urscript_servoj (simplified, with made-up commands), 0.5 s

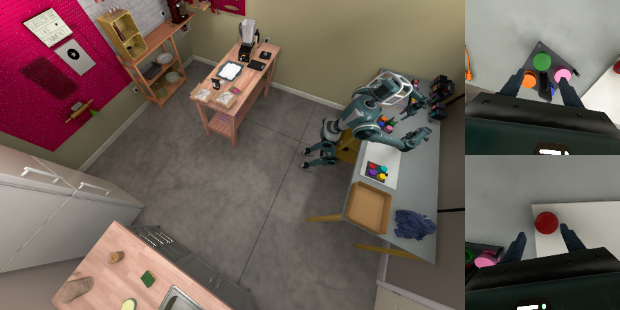R joints 87 10 -95 61 -90 84 -127, 562 -42 65, 1 0 -100, -3 -100 0, 69. L joints 105 39 -108 83 103 -83 40, 531 224 140, 0 -1 -100, -3 -100 1, 69. Torso joints 397. Base. Camera -782 -1209 1476, -15 39 -91, 96 28 -4
right: servoj([1.5240, 0.1701, -1.6597, 1.0629, -1.5688, 1.4612, -2.2127])
right: rq_move(96)
left: servoj([1.8263, 0.6846, -1.8794, 1.4549, 1.7955, -1.4476, 0.6935])
left: rq_move(95)
set_torso([0.397])
set_base([0.000, 0.000, 0.0000])

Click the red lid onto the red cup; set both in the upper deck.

right: servoj([1.5132, 0.1842, -1.6649, 1.0751, -1.5780, 1.4439, -2.2133])
set_base([0.000, 0.000, -0.0003])
